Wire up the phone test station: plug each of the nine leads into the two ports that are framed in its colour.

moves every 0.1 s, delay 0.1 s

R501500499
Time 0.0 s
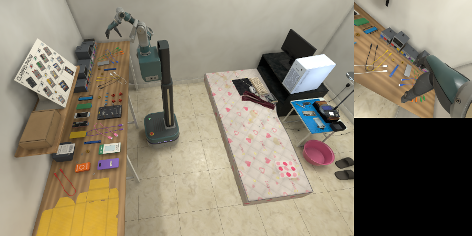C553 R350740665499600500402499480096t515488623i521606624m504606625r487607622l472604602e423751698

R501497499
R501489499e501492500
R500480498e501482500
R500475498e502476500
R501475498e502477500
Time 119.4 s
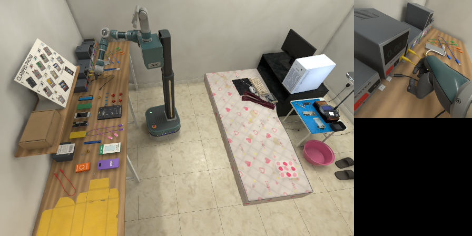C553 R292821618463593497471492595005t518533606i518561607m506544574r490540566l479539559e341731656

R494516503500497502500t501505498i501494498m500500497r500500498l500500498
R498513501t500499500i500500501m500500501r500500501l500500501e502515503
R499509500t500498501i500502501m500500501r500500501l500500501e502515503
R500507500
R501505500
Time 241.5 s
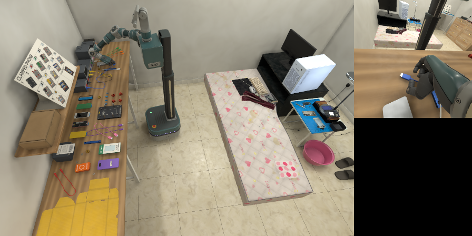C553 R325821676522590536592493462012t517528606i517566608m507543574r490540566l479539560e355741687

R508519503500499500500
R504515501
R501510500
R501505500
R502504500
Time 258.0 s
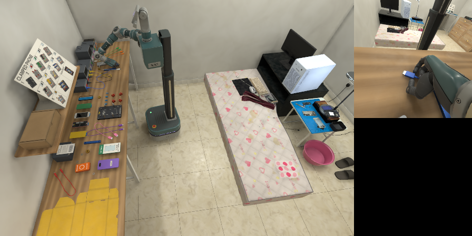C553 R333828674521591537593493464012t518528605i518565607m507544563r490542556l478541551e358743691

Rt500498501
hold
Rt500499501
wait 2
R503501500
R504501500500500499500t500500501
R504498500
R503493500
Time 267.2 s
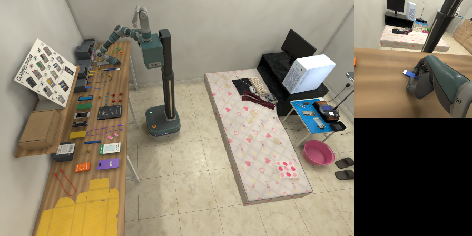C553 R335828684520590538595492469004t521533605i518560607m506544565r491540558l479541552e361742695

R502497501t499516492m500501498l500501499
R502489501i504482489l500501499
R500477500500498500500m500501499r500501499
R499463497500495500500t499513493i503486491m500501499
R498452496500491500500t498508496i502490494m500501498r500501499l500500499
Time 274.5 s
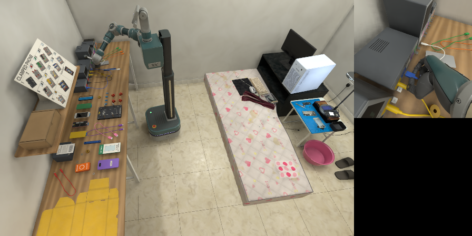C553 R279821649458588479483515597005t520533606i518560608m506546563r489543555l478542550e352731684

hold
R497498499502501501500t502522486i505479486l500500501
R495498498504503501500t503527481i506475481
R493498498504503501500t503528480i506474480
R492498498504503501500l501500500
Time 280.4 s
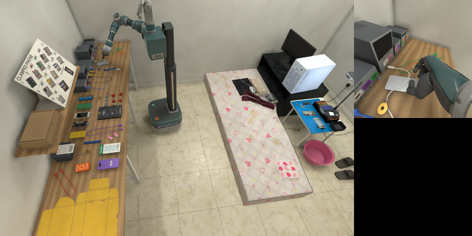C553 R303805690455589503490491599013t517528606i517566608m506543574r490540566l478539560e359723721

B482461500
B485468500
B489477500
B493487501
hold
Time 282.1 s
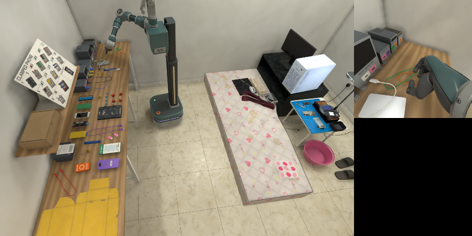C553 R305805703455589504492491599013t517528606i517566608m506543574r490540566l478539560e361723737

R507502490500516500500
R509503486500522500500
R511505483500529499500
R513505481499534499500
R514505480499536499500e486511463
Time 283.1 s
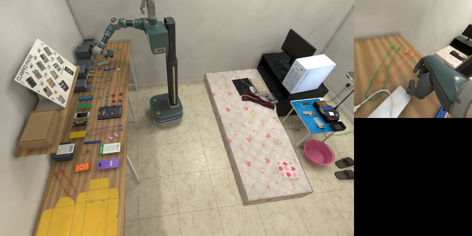C553 R316809688481589541582492556013t517528606i517566608m506543574r490540566l478539560e349730706

R513500481499535500500
R513501482499535500500e498510487
R512500481499535500500e499506490
R512499481499536500500e500506497
R513499481499536500500
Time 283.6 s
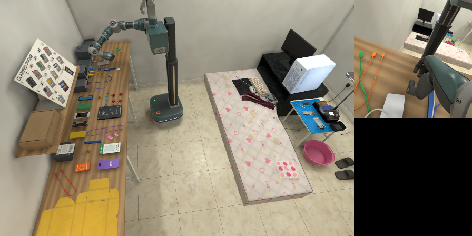C553 R323809678508589544600493497013t517528606i517566608m506543574r490540566l478539560e349734701

R513500483499536500500
R513501483499536500500
R512503483499536500500
R512506484499535500500
R511509485500535501500
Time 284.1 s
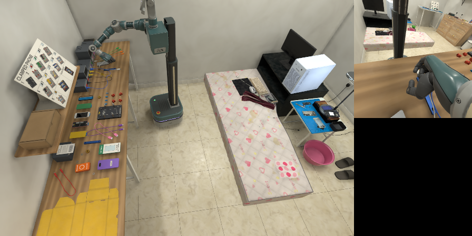C553 R330811669531590531579494439013t517528606i517566608m506543574r490540566l478539560e351737712

R511511486500535501500
R511512486499535501500
R511512486499530501500
R510511487499525501500
R509509489499517500500
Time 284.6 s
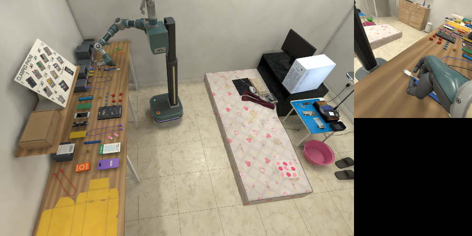C553 R335817661541591510535495406013t517528606i517566608m506543574r490540566l478539560e357739727

R507507492499510500500
R505504496500504501500
hold
hold
R501499499
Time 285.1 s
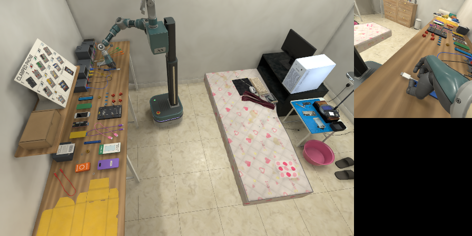C553 R337819659541591506526494404013t517528606i517566608m506543574r490540566l478539560e358740729

R501499499
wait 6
R505504498500502500500
R509510496500503500500
R512516495500504499500
R511519494500504500500
R508518496500503500500
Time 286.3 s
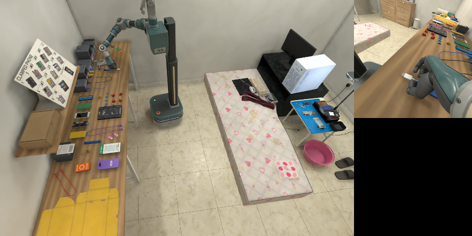C553 R340824657542591504522494403013t517528606i517566608m506543574r490540566l478539560e359743730

R505515498
R502510499
R501506499
hold
Rt499504501i501495500
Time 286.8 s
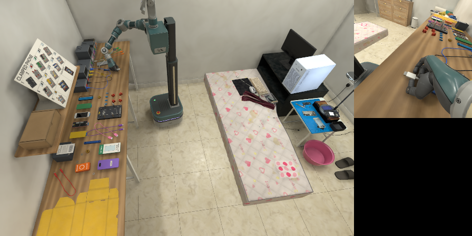C553 R341829657542591503520494402012t519528605i517566608m506543574r490540566l478539560e359745729

hold
Ri500495500
Ri500495500
Ri500495500
Rt498502502i500499500
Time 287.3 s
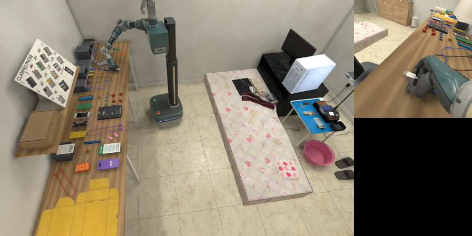C553 R341829657542591504520495402006t519531605i518560608m506543574r490540566l478539560e359745729

Rt499503500i501496498m500500499r500500499l501500499
Rt499508497i502492495m500500497r500500497l501500497
Rt500512495i503487492
Rt499511495m500500497r500500497l501500497
Rt499512495i501485492m500500497r500500497l501500497
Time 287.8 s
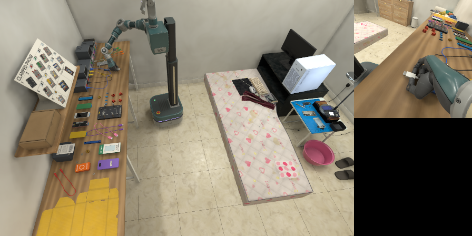C553 R341829657542591504520494402004t520533605i522560608m506544571r490540562l479539556e359745729

Rm500500497
Rm500500497r500500497l500500498
Rt500512494m500500497r500500497l500500498
hold
R501500499t501513494i494485490m500500497r500501498l500501498
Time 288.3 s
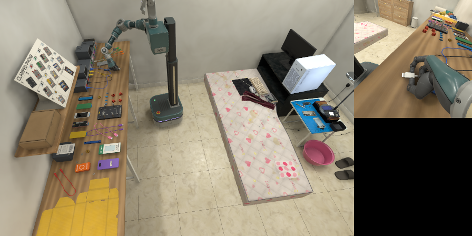C553 R341829657542591503520494402004t519533606i527559609m506544566r491539559l479539553e359745729

hold
hold
R501500500t502513493i499485491m500501498r499501499l500501499
hold
R501499500
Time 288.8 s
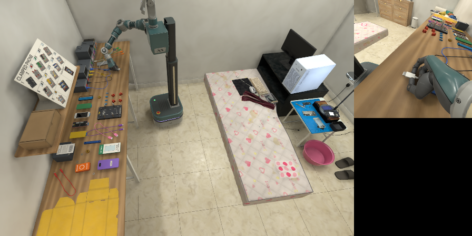C553 R341829657542591503520494402004t519533606i522559609m506544563r490541557l478541551e359745729

Rr500502499l500501500
hold
hold
Rt501509496i498488493
Rt500502499i499497499r500499500
Rt500499500i501501500
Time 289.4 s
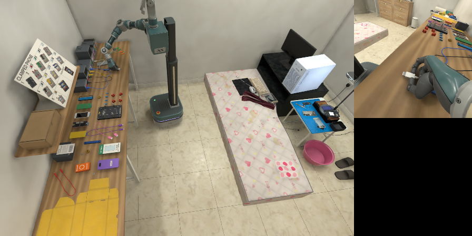C553 R341828657542591503520494402004t519533606i520559609m506545563r490543556l478542551e359745729

R501500499t500498500
Rt500497500i501502499
Rt500497500i501502499
Rt499494500i500507499m500499504r500499502l500499501
Rt498494500i497505499m500499506r500499506l501498505
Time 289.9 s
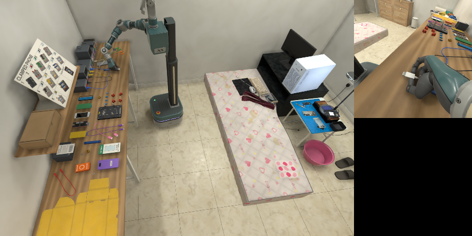C553 R341828657542591503520494402010t520529606i523563608m506544563r490541557l478541551e359745729

Rt497495501i497503500m500500507r500499506l500499503
Rt497497501i497500500m500500506l501498503
Ri498500500m500500505r500500502l500499504
Rm500500504r500500502
Rt498499501i499500500r500500502
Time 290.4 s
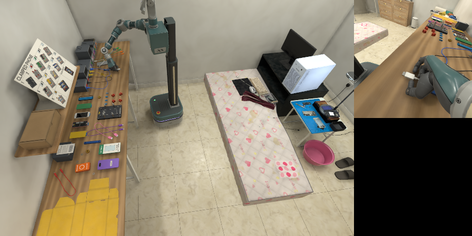C553 R341828656542591503520494402015t518525606i518566608m506544572r490540563l479539557e359745729

Rr500500502l501500502
Rr500500502
Rt497499501
R502501500
R502500501
R500494501t498500501
R498488502
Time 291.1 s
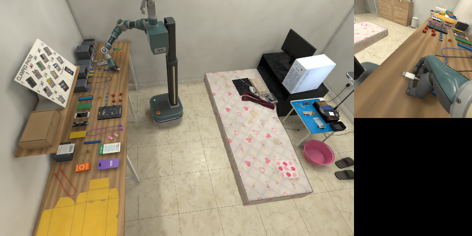C553 R341828657542591504520494402015t516526607i518566608m506544574r490540566l479539560e359744729

R496483502t501501500
R495484503t502502499
R494487504
R495491503
hold
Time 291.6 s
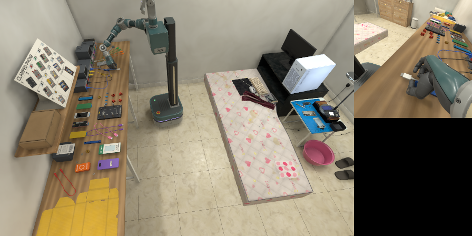C553 R338821659542591503520494402013t517527606i518566608m506544574r490540566l479539560e359741731

hold
R502500499500500501500
hold
R501499500
hold
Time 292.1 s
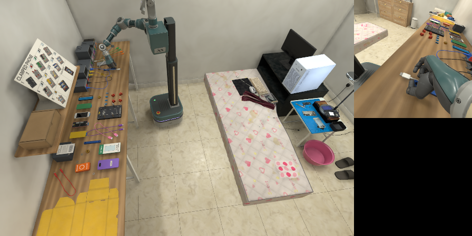C553 R338821659542591503520494402013t517527606i518566608m506544574r490540566l479539560e359741731

hold
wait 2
R505504497500499500500
R509508495500498500500
R512514495500498499500
R511516496
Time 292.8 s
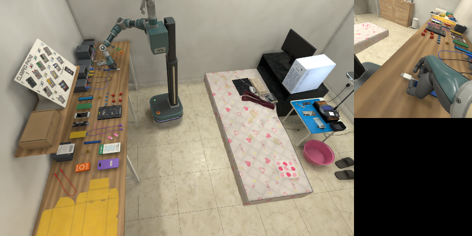C553 R340823657542591504522494403013t517527606i518566608m506544574r490540566l479539560e359742730

R508516498500499500500
R504513499
R502509499
R501505499
Rt499502501i500497500
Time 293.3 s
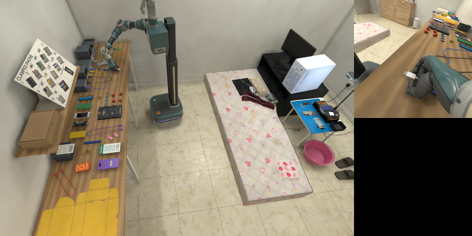C553 R342829657542591504523494403013t519527605i518566608m506544574r490540566l479539560e359745729

Rt499504501i500495500
R502504499i500495500
Ri500495500
Rt498503502i501495500
Ri501495500
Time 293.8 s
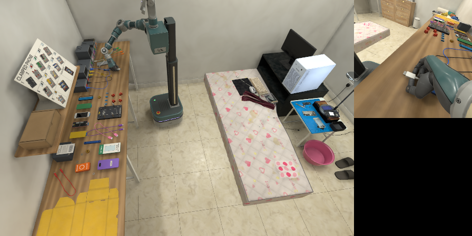C553 R341829657542591504523494403006t520531605i518560608m506544574r490540566l479539560e359745729

Rt498498501i500499499
Rt499504499i501495497m500500499r500500499l500501499
Rt499509497i502491494m500500497r500500497l500500497
Rt499513496i502488493
Rm500500497r500500497l501500497
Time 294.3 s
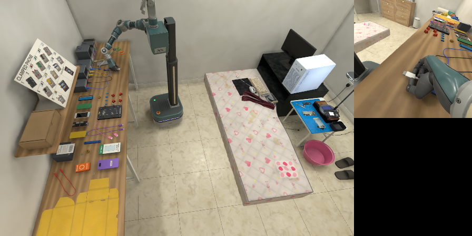C553 R341829657542591504523494403005t520532605i518559608m507544572r490540563l479539557e359745728

Rt499513495i503486492m500500497r500500497l501501497
Rm500500497
Rm500500497r500500497l500500498
Rt499512494m500500497r500500497l500500498
Rt499514492i503483490m500500497l500500498
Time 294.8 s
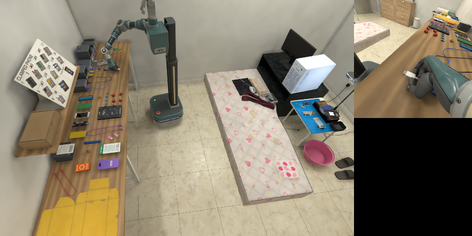C553 R341829657542591504523494403004t520533605i518559608m507544567r491540559l479540553e359745728

R503501500t499517491i504481488m500500497r500501498l500501498
R503498500m500500497
R502490500t500517491m500501498r499501499l500501499
R501482500500499500500m500501498r499501499l500501499
R500476502500494500500t500513492i503484490
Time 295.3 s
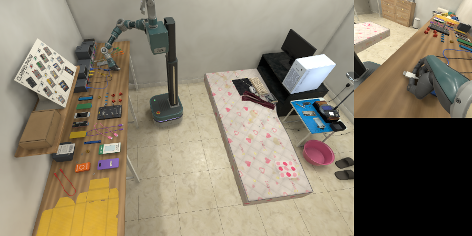C553 R341825657542591505524494403004t519533606i518559609m507545563r490541557l479541552e359743730

R500475505500488499500t500509495i502488493m500501498r500501498l500501499
R499478509500480499500t500507496i502490494m500500499
R500482513501473499500r500501499
R500486515501468499500t499508496i502489494m500500501r500501500
R500489517501465499500t500510495i502487493
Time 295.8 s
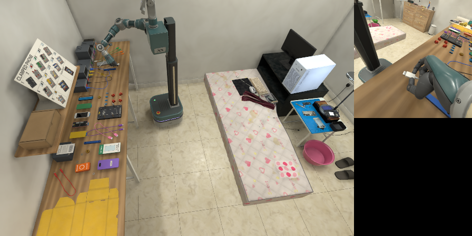C553 R341815663539590520557494418005t519533606i518559609m507545562r490543556l478542551e355739724

R500490518501464499500t500512493i503486491
R501491518502464499500t500514492i503484490
R501490518502464499500t501516491i504482489e492490477
R500490518502464500500t501517489i504481487
R500488516502463500500
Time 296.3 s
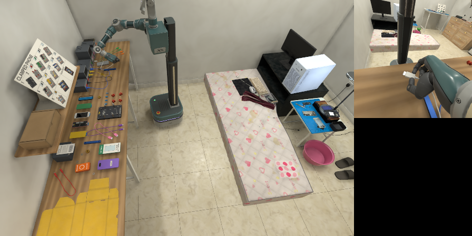C553 R339810674521589541594493467005t519533606i519559609m507545562r490543556l478542551e351735713

R499487514502463500500
R498485512502464500500
R497484510502464500500t500516491i503482489e496476488
R496481508502464500500t500516490i503482488e497472487
R495480507502464501500t501515491i503483489e499473492
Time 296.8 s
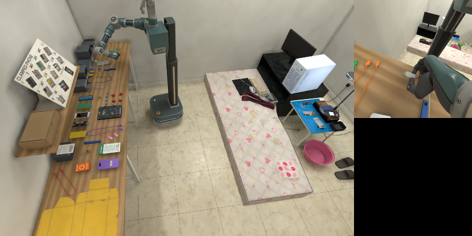C553 R336802680492588547595492530005t519533606i519559609m507545562r490543556l478542551e350725708

R496480507501465501500t501516490i504482488
R495480507501465501500t501513493i503485491
R495480507501465501500t499508495i502489494m500500499r500501499
R495480507502465501500t499507496i502490495
R495480507501465501500
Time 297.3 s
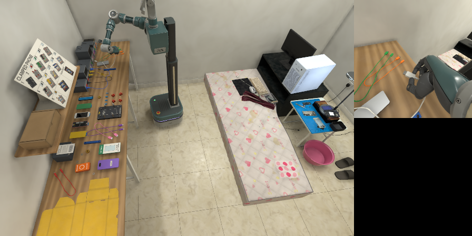C553 R331792683465587535559492580005t519533606i518559609m507545562r490543555l478542551e351714711

R495480508501464502500m500500501
R494480507501464502500
R494479507501465502500e516477529
R493476508500467502500t500508495i502489494r499500500e521482538
R491472510500468503500i502490494
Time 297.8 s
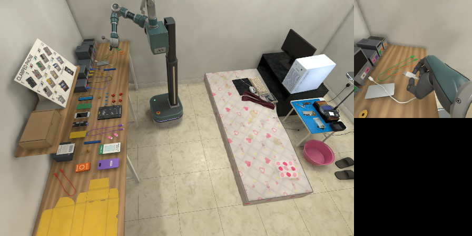C553 R327781686449586507501492600005t519533606i518559609m507545563r490544555l478542551e359703725

R488465513499472505500
R485457514498475507500t500507496e541503562
R482449516497478509500i502490495e547521567
R480444520496480510500t500509495i502489494e552531562
R482441520496482510500t500511493i503487492
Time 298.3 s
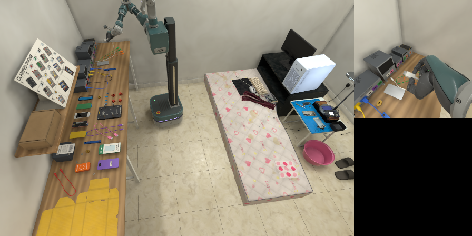C553 R318759693442579480460494591005t519533606i518559609m507545563r489543555l478542551e381707755

R487443518497483510500t500513492i503485491
R495448515498485508500t501515491i503483490
R501457512498487505500t501516490i501482488
R504473507499492503500t501517490i502481487
hold
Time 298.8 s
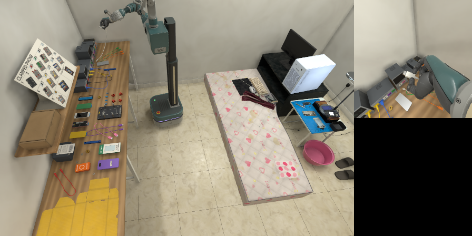C553 R316735701441571462440492579005t519533606i519559609m507545563r489543555l478542551e399718769

Rt501516491i503482489
Rt501511493i502486492m500500499
Rt500507496i501490495
hold
hold
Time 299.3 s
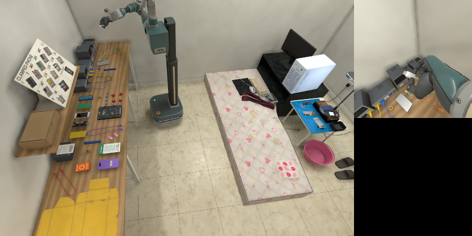C553 R315736700441571463440492580005t519533606i518559609m507545562r489543555l478542551e399718769

hold
hold
R508485502500496500500
R515471506500492500500
R519462510500490500500
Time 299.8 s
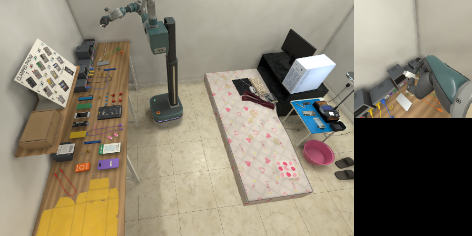C553 R318730701443572460436492576005t519533606i518559609m507545562r489543555l478542551e402720770

R518462510500490500500
R517463509500491501500
R517465508500491501500
R516470506500491500500
R513478504500492500500
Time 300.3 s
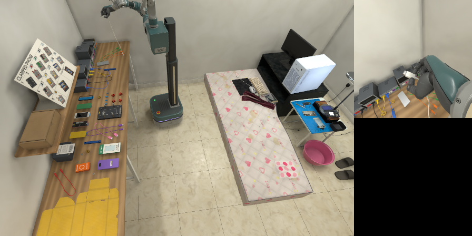C553 R326713706450571451424492565005t519533606i518559609m507545562r489543555l478542551e407725772

R508492501500495500500
R503505498500497500500
R498518491
R495526485501501500500
R493530478502504499500
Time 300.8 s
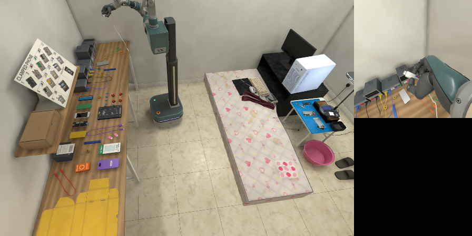C553 R327717704453572448421492561005t519533606i518559609m507545562r489543555l478542551e408727773

R492530472502505498500
R491530466502506498500
R491531462502508498500
R491533460503509497500e461463476
R492536459503509497500e457463468
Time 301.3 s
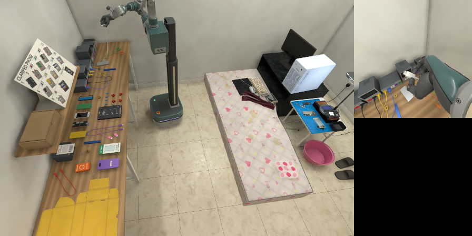C553 R322733687450575457429492570005t519533606i518559609m507545562r489543555l478542551e394712765

R492539460503509497500e454467459
R492541459503509497500e451474452
R492542459503510496500e450483446
R492543460502510496500e454491443
R491545463502510496500
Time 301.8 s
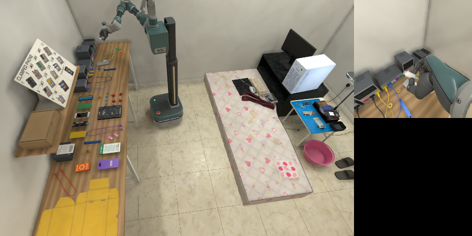C553 R316757666448580471442492581005t519533606i518559609m507545562r489543555l478542551e368700740

R490545466502510497500t501509495m500500501
R489548469503510497500t501508495i502491495
R488549470502510496500
R487549472502511496500
R486548475502510496500t500510494i502489494
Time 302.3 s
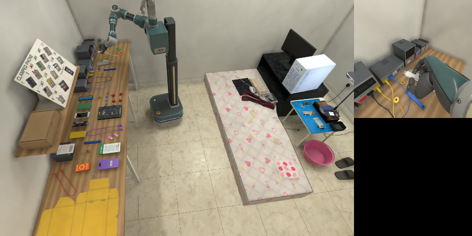C553 R309779652449584482456492589005t520533606i518559609m507545563r489543555l478542551e352709712

R484547482502510496500t500512493i502487492
R482545491502510496500t501513492i503485491
R479542502501510496500t501515491i504484490
R476540510501510496500t501517490i504482489
R474538517501510496500t501518489i504482488
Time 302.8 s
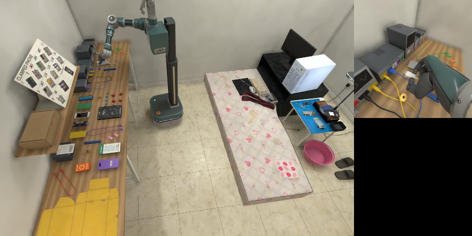C553 R299803650453588494472492596005t520533606i518559609m507545563r489543555l478542551e348725697

R474537518501510496500
R476533517501509497500
R480528514501507498500
R486520511500505498500
R491513507500503499500
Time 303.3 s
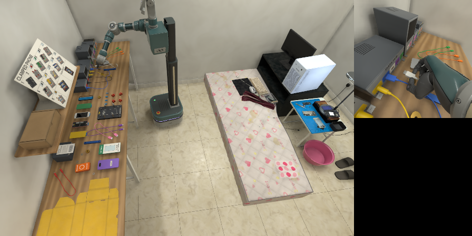C553 R287820659459591502486492599005t520533606i518559609m507545563r489543555l478542551e348736692

R496505503500502500500t500514491i503485491
Rt500509494i502489494m500500499
Rt498509496i502488494
hold
hold
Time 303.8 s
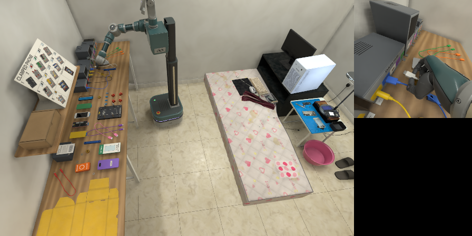C553 R286821660459591503487491599005t518533607i518559609m507545562r489543555l478542551e349738692

hold
hold
R500498499
hold
hold
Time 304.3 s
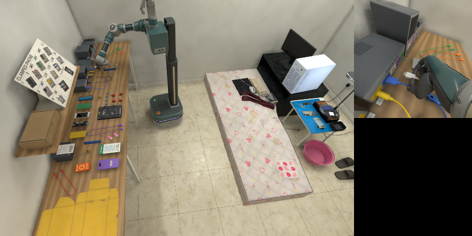C553 R286820660459591503487491599005t518533607i518559610m507545562r489543555l478542551e349737692

hold
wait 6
R498500500498501499500
R495500499496502498500
R490500499494503497500
R488500498493504496500
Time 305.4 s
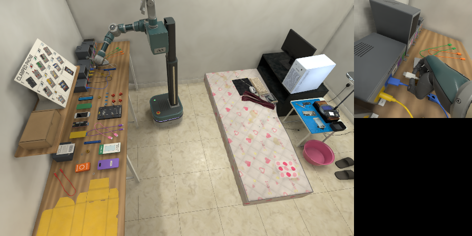C553 R284821659461592499490497599005t518533607i518559610m507545562r489543555l478542551e349738692

R489500498493504496500
R492499498494503497500
hold
R500499500
hold
